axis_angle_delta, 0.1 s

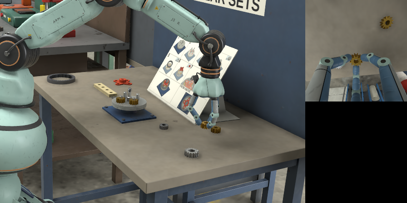R 444 -411 80, 0 -1 -100, 78 -62 1, 26, tips 0 -21 146, 18 11 146, -18 10 146. Base. Camera -443 -1565 619, 49 82 -32, 87 -50 5

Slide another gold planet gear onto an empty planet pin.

position: -0.4 2.5 4.1; rotation: 0.20 0.25 -0.95 1.6; gripper: 1.2; thumb: 0.0 0.9 -0.3; index: -1.2 -0.6 -0.5; middle: 1.3 -0.7 -0.6
